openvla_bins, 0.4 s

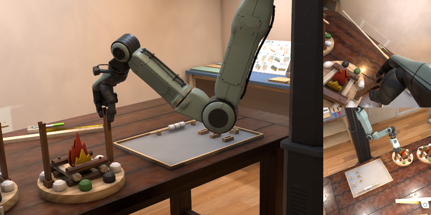R -185 24 1480, 4 97 26, -57 -19 80, 27, tips 19 24 148, 20 88 150, 8 53 88, -14 49 79. Base. Camera 1504, -5 -97 -25

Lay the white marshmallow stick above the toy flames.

127 96 120 128 128 128 60 128 128 128 128 128 128 128 128 129 128 128 128 128 128 128
